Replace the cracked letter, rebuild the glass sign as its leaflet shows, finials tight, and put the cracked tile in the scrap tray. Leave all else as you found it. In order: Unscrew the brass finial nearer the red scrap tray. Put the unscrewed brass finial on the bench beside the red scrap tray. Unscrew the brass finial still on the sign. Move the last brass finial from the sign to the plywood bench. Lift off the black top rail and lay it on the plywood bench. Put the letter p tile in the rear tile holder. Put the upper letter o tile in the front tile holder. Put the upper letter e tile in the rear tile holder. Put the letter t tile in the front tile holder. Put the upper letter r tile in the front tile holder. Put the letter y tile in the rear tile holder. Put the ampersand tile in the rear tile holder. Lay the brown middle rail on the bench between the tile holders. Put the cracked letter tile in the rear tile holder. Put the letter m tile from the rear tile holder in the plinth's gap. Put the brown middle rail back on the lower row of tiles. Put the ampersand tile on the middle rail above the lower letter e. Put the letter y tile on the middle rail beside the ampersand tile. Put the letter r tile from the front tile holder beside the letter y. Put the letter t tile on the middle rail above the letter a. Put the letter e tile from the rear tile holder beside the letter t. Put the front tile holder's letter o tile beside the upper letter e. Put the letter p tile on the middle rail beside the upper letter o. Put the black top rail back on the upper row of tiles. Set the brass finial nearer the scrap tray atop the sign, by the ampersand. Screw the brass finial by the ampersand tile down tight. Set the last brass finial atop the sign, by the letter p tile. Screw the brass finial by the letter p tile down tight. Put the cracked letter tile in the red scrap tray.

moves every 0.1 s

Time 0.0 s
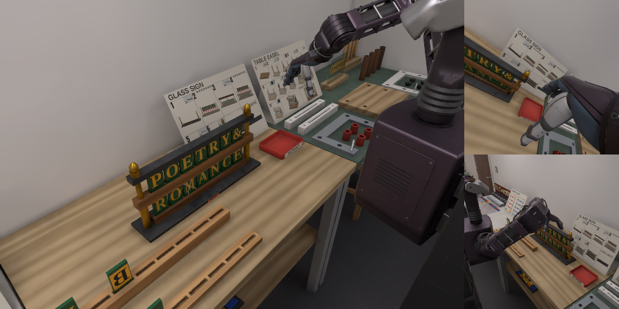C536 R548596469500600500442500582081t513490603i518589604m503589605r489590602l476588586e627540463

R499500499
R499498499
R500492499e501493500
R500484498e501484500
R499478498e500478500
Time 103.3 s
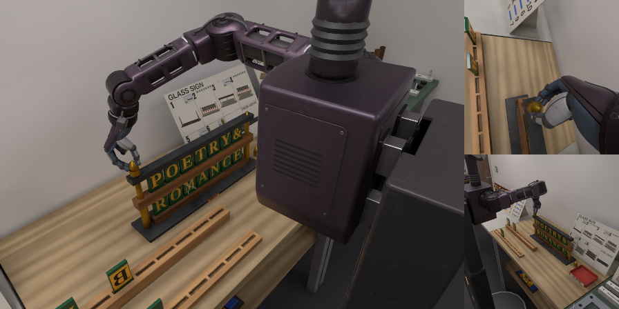C536 R435622413540591503409540495019t513524604i520554606m505556606r492535547l482535543e498551439

R503500495500443499500e500511500
R504500495500443499500e498511498
R504500496499443499500e497514498
R505500497499443499500e496510496
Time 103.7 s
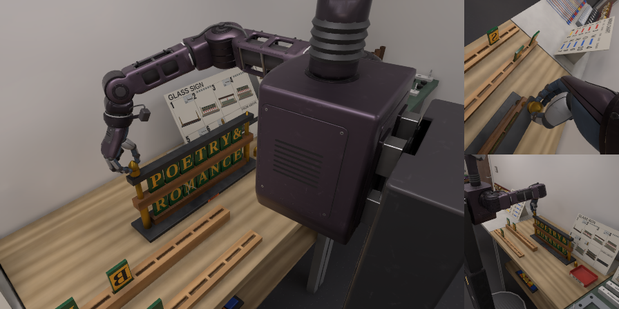C536 R436622413526591531441541430018t513524604i520554606m504556606r491535547l482535543e497556439

R505500498500443500500e494505494
R505500499500443500500e494505493
R505500500500443499500e492500491
R505500500501443499500
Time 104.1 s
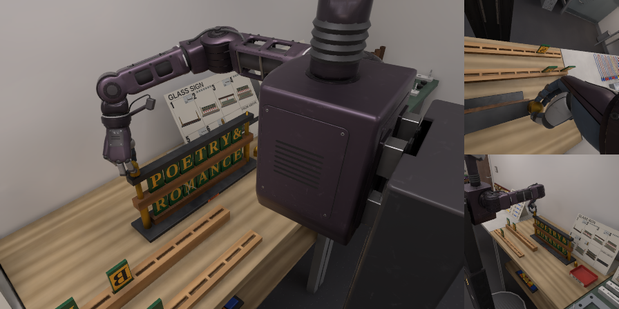C536 R436622412496592540509540409018t513524604i520554606m504556606r491535547l482535543e495558436

R505500501501443500500
R504500502500447500500t500520493r500501500
R502500502500465500500
R501500501501485500500
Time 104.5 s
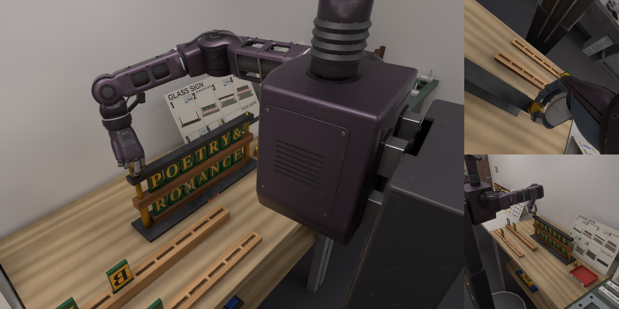C536 R437622413473592530559540430018t513524604i520554605m504556606r491536547l482535543e493559434

Re493471490
hold
hold
hold
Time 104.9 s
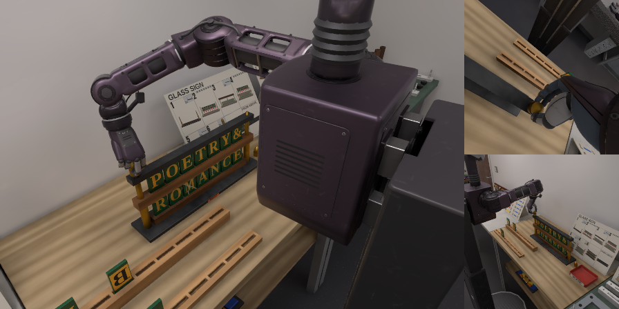C536 R437622413473591531560541431018t512524604i520553605m504556605r491536547l482535543e491552432

hold
Rt500510497i499495498m501493497
Rt500499500i500499500m500499500
Rt500498500i500502500m500502500
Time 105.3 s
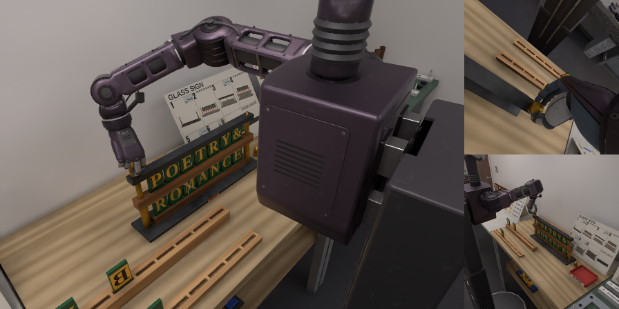C536 R437622413473591531559541431020t512522604i520555606m504556606r491536547l482535543e491552432

Rt500496500i500504500m499504500
Rt500491500i500510500m500509500r500500501l500500501
Rt500493500i500511499m501509499r500497503l500500503
Ri500507500m501505500r500498505l500499503
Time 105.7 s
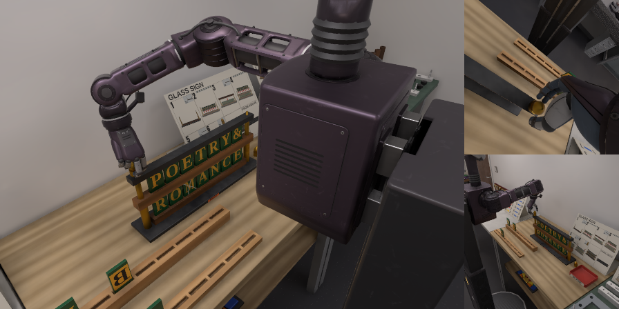C536 R436622413473591531559541431037t512515604i520565605m505565605r492534549l482535545e491552432

Ri500501500m501500500r500499503l501498505
R500499497500512500500r500500502l501498503
R499499497500534500500r500500502e502496502
R498500498500552500500l500500501
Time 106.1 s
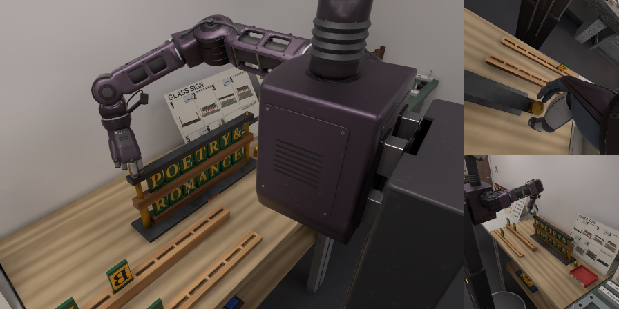C536 R436622413484591538536541416037t512514604i520564606m505564605r492534552l482533548e492551432

R497499498500559500500r500500502l500500502e505490504
R497499498500560500500r500500502
R497499499500560500500e507494507
R498500500500560500500r500500502e509499510
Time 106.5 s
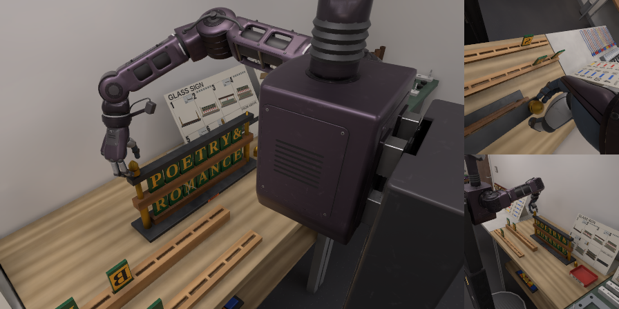C536 R436622413517591538462541417037t512514604i520564606m505564605r492534555l482533550e493548434

R498500501500559500500r500500501e509501510
R498500501499558501500
R499500501498559504500e510498511
R500501501498559507500e513498513
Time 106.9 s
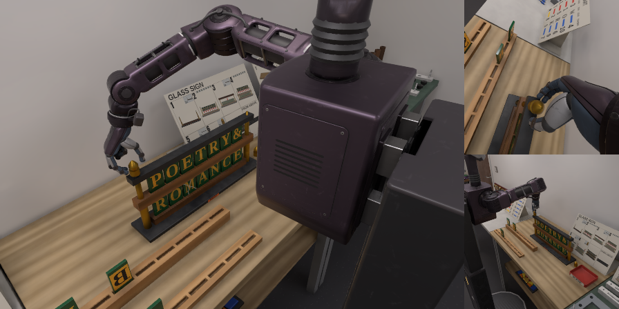C536 R436622413536592512412538472037t512514604i520564606m505564605r492534555l482533550e497547438

R502502501499557510500
R503503501500555512500e509500509
R503503499503557513500e503509505
R501503499505559512500
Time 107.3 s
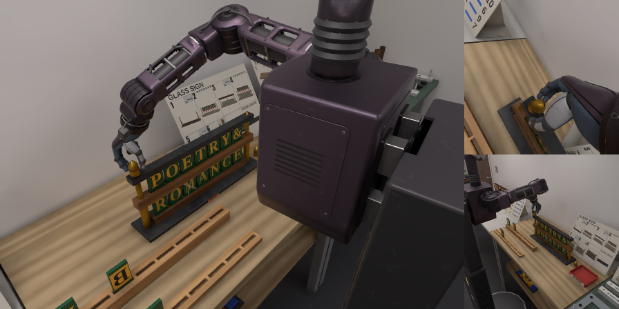C536 R437624413520597490414523545037t512514604i520564606m505564605r492534555l482533550e501548442

R501503498508559511500e480501480
R501504497511560509500e470492465
R501503497513559506500e464489452
R500502497512551504500e468491451
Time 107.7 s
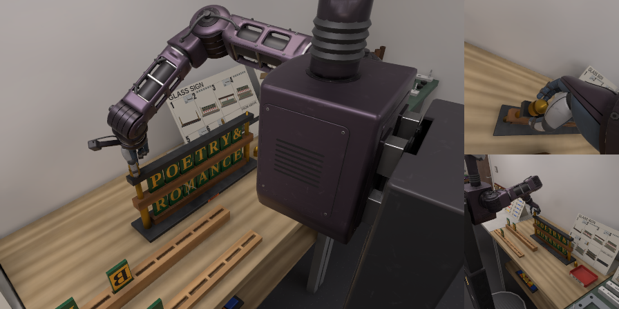C536 R436625413502600495473505596037t512514604i520564606m505564605r492534555l482533550e490546430

R500500498508529502500
hold
R502499501501502500500
hold
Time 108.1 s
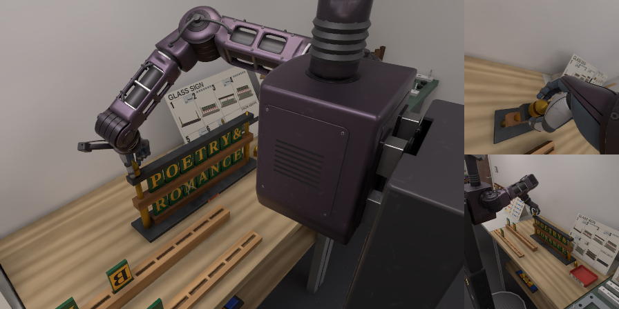C536 R436625413500600500490500600037t512514604i520564606m505564605r492534555l482533550e486545422

hold
hold
hold
R500500498
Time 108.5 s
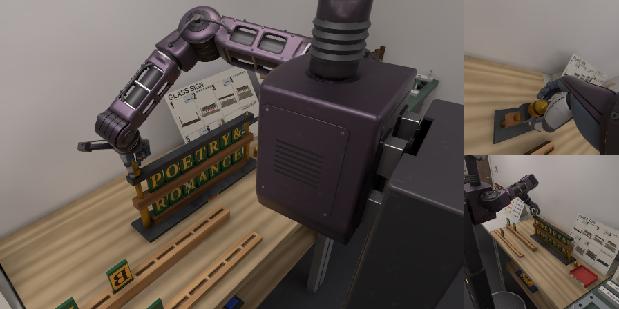C536 R436625413500600500490500600037t512514604i520564606m505564605r492534555l482533550e486545422

hold
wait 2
Rt500504501i500494500m500495500
hold
Rt500505500i500494500m500495500
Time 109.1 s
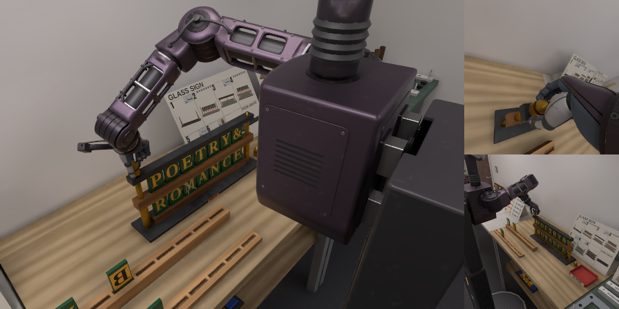C536 R436626413500600500490500600029t512517605i520559606m505560605r492534555l482533550e486546422

Rt500506500i500494500m500495500
Rt500505500i500494500m500495500
Rt500505500i500494500m500495500
Rt501500500i500499500m500495500
R501500498t501510497i499494498m500496498l500500499
Rt502523493i498488496m500491496r500500498l500500498
